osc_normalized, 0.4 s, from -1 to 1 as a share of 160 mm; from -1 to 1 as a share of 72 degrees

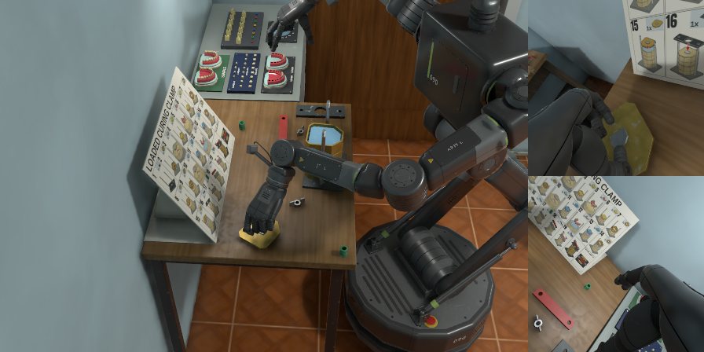R 349 -362 283, 0 1 -100, 98 -17 0, 96, tips 15 -10 124, 24 104 125, 6 104 126, -10 40 66, -21 39 60. L 611 36 21, 1 -1 -100, -85 -53 0, 19, tips 17 -23 107, 17 -71 108, 6 -43 74, -10 -40 66, -22 -39 59. Base. Camera 947 1007 1219, -24 -67 -70, -93 37 -3

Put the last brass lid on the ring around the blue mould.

[0.003, 0.003, -0.001, 0.000, 0.000, 0.000, -0.99, 0.000, 0.000, 0.000, 0.000, 0.000, 0.000, 0.000, 0.000, 0.000, 0.000, 0.000, 0.000, 0.000, 0.000, 0.000, 0.002, 0.001, -0.032, 0.001, 0.001, 0.007, 0.60, 0.000, 0.000, 0.000, 0.000, 0.000, 0.000, 0.000, 0.000, 0.000, 0.000, 0.000, 0.000, 0.000, 0.000, 0.000, 0.000, 0.000, 0.000]
